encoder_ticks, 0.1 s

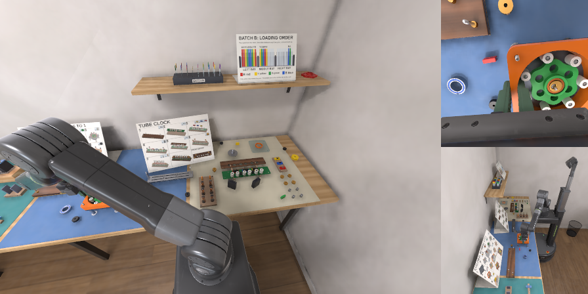R joints -66 60 59 0 62 67, 381 560 76, 0 0 -100, -1 -100 0, 10. Torso joints 495. Base. Head -9 41. Camera -86 -9 723, 74 -11 -66, -15 -99 0
1297,2726,2714,2046,2751,2805,10,495,0,0,2048,1951,2519

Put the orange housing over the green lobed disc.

1297,2726,2713,2046,2753,2805,25,495,0,0,2048,1951,2519
